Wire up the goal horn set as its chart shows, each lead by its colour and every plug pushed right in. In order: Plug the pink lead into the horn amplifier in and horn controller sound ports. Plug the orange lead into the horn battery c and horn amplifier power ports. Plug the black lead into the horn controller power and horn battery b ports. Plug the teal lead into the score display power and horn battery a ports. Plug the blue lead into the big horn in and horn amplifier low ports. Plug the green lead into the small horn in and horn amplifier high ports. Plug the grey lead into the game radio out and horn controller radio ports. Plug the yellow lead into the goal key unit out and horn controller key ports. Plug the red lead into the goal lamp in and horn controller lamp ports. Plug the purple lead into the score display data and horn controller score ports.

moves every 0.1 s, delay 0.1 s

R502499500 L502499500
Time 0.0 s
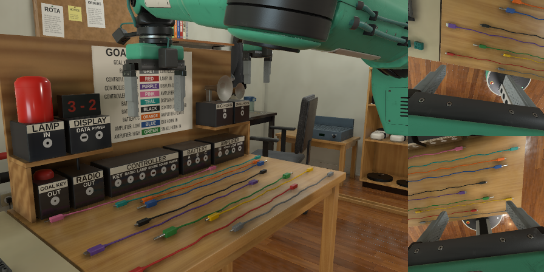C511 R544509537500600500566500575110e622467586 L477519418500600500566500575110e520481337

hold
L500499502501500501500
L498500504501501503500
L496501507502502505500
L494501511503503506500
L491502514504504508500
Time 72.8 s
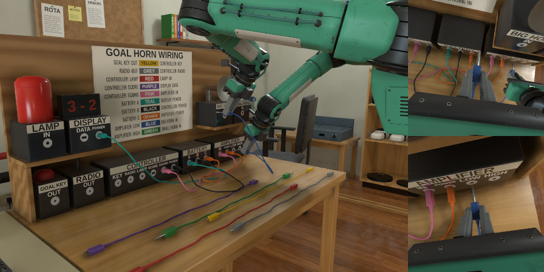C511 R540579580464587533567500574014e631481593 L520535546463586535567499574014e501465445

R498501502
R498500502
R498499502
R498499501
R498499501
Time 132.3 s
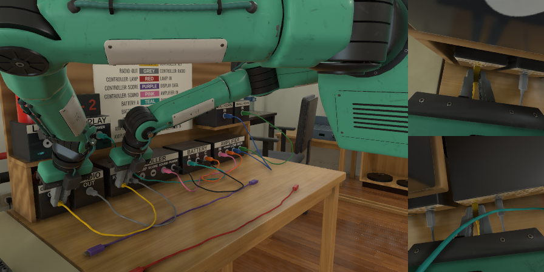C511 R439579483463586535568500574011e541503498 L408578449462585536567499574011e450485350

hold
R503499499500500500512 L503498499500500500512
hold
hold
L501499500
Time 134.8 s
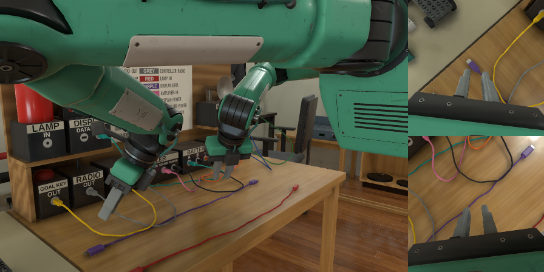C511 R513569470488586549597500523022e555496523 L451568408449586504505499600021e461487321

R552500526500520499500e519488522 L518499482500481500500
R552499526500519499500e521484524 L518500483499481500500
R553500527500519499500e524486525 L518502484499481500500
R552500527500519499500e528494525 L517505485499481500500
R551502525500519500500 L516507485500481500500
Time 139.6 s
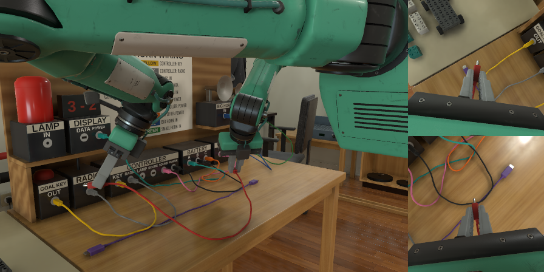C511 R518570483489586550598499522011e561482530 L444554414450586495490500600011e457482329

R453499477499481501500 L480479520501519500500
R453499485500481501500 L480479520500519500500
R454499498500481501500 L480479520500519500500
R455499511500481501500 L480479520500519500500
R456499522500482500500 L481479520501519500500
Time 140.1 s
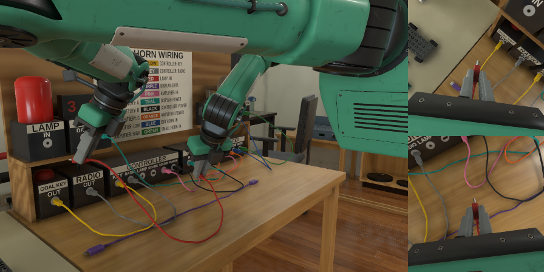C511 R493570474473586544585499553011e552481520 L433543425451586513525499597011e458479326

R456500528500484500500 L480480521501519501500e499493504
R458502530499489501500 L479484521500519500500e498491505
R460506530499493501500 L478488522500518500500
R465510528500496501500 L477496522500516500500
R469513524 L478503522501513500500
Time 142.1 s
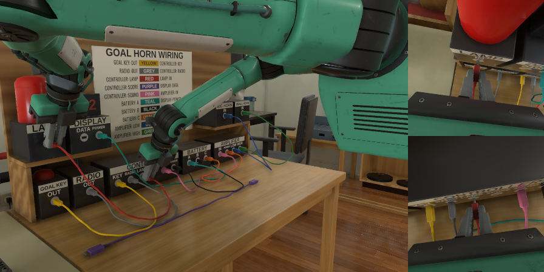C511 R456579498462586535568500574011e550491518 L409540446462586535567499574011e454477338

R498499504 L498500504
R498499504500500500500 L498500504
hold
hold
L499500503501500500500
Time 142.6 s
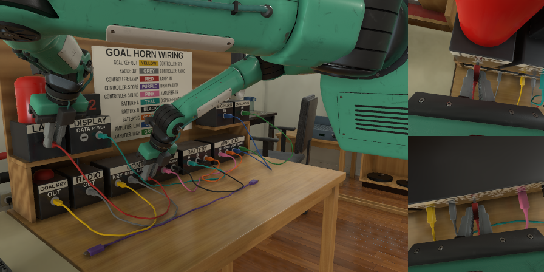C511 R455579499463586534567500574011e550491517 L409540447462586535567499574011e453477339

hold
R498499503
R496499505 L497499504
R495499507 L495499506
R493499508 L494499507
R492499509 L493499508
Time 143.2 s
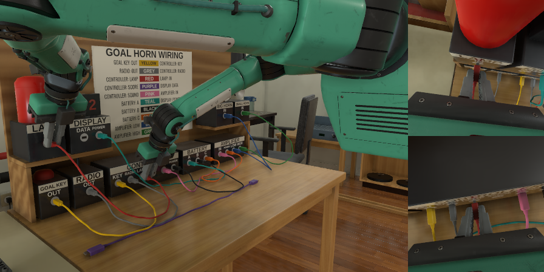C511 R455579499463587534567500574011e550492517 L408540447463586535567499574011e453477340

R493499509 L494499507
R496499506 L496499505
R498499504 L499499503
R501499501 L501499500
R502499500 L503499499
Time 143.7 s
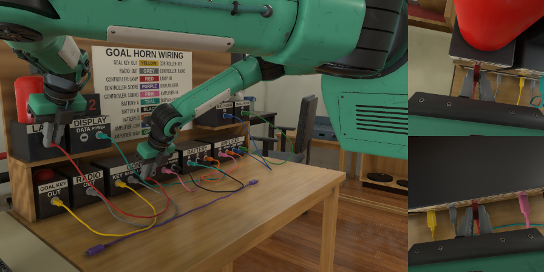C511 R454579500463586534568500574011e550492517 L408540448463586535567499574011e453477341

R503499499 L504499499
L504498499
hold
hold
R503499500500500500512 L504498499500500499512
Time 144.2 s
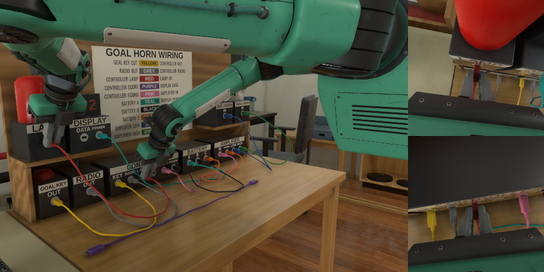C511 R454579500462586535567500574011e550491518 L408540448462585536567499574011e453478339

hold
hold
hold
R505497496 L503496498
R513494489 L508490493
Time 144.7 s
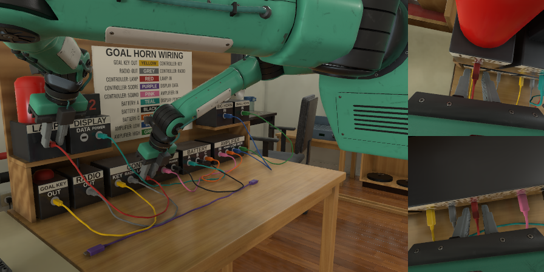C511 R454579499462586535567500574023e550491518 L409540447463586536567498574023e453478339

R522490482 L516485487500499501500e505494486
R529487476 L522483481500497501500
R533485473500500500487 L525485479500493500504
R535486470 L526491478499489500500
R536487470500502500496 L524495479499486500500
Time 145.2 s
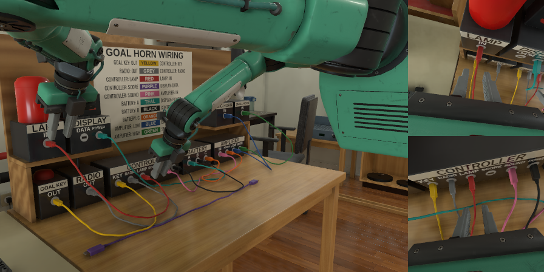C511 R467574488462586535567500574013e552485521 L418533439460585533562498579027e456476330

R539488472500506500500 L522497480500484500500
R540491475500510499508 L520499482500483500500
R541494477500514499500 L519501484499483500500
R538498482500517500500 L517505486499483500500
R535499488500519500500 L514509489500483500500
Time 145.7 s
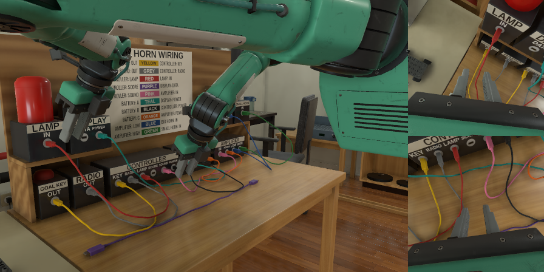C511 R487569475468586540578500562027e552480520 L428534429453586520537499593027e458477326

R532500497499520500500 L511514491500483500500e495500510
R530499507500521499500 L509518493499483501500e493500515
R528500515500521499500 L508521494499483501500e493502515
R527500521500521500500 L507522494500483500500
R526499524500520500500 L506521494500483500500
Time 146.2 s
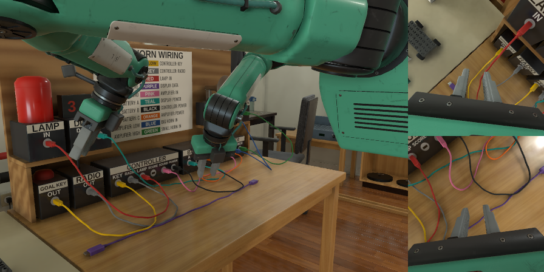C511 R502570477485586548595500530027e553483521 L432543425449586504507499600027e456477331

R525498524500520500500 L507521494500483500500
R526500524500520500500 L508524494500483500500
R526500524500520500500 L509525494500483500500
R526499524500520499500 L509527493499483500500
R526499524500520499500 L509528493499483501500
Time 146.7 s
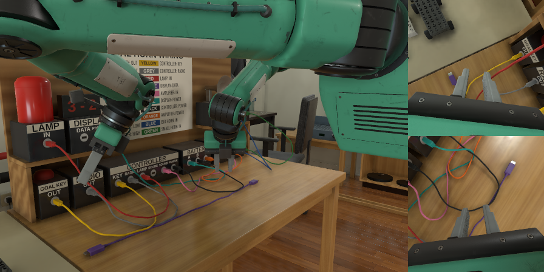C511 R515570489503586551600500495027e560485530 L435556422451586489476499597027e453481339

R525500524500520500500 L509527493500484501500
R526501524500521500500 L509526492500483500500
R525502523500520500500e519502516 L511523491500483500500e497510515
R524506522500520500500 L514519489500483500500e498509513
R523510521500520500500 L516515488500484500500e499509507
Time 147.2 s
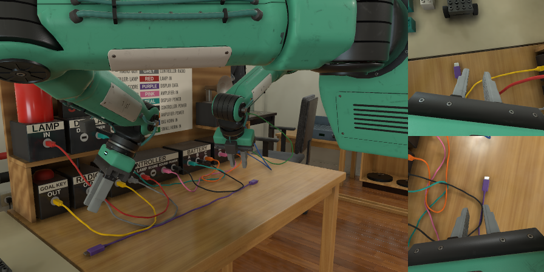C511 R527570501520586546592500460027e571487540 L440570418457586474447500585027e451488346

R523514520500520500500 L517513487500484500500e499508504
R520513517500517500500 L515510488500486500500e500508505
R516511514500514500500 L513507490500488500500
R511507509500510500500 L510504493500492500500
R506504504 L505502496500496500500
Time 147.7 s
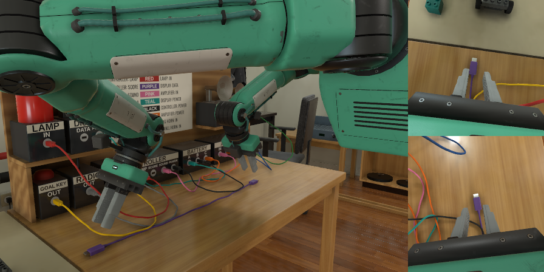C511 R537577510534586537575500434027e580491546 L447576412465587464428500569027e451491348

R502500501
hold
L501499500
hold
R502500500 L501500500
R504505502500499500500 L498505497
R506511505500497500500 L496511495
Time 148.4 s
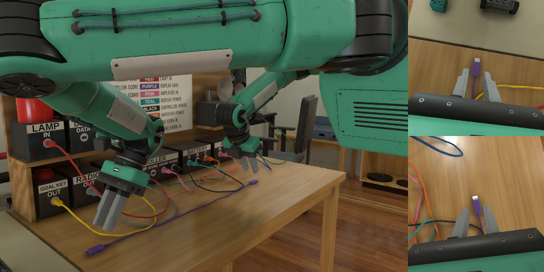C511 R538578511534586537573499432027e582492547 L447577411466587463426500568027e451492348

R507516505500497500500 L495515493
R506516504500497500500 L496516494500499500500
R504515503 L498515496
R503513502 L499512498
R502510500 L501509499
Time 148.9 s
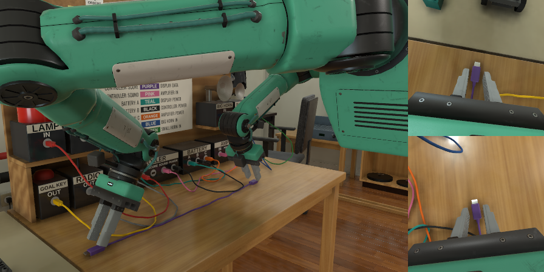C511 R540585513533586538576499435027e583495547 L444584408467587463425500567027e451495347

R501507500 L501507500
hold
hold
hold
R501502500500500500473 L501501500500500500473
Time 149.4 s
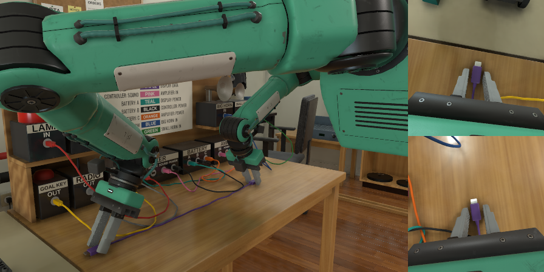C511 R540588513533586538576500435027e583497547 L444587408466586463426500567027e451496348

hold
hold
hold
hold
hold
R504493498499499500500 L503492498499501500500
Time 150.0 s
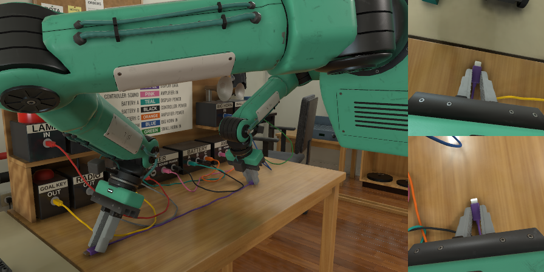C511 R540588513533586539576500435016e582497547 L444587409466586463426499567016e451496348

R506483496499497500500 L506482496499502499500
R510474492500494500500 L510473493500505500500
R513472487500491500500 L515470490500509500500
R513473482500487500500 L519471488500514500500
R508475480500483500500 L520473490500517500500
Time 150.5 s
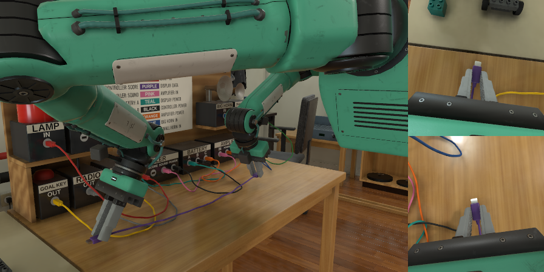C511 R543580510529586541581500442016e584492548 L448579406464586465431500572016e452492342

R497480479500482500500 L516474498500518500500
R485484478500481500500 L512474508500519500500
R472490478500481500500 L508474519500519500500e498488505
R465495478500481500500 L507476527500519500500
R462498477500482500500 L506477532500519500500
